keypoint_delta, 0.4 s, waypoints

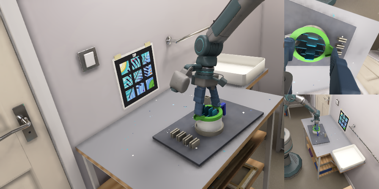R 137 497 802, -23 96 -18, -77 -29 -57, 90. Camera 619, -7 44 90, 99 17 0

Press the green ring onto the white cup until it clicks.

R500504501500500498497499502
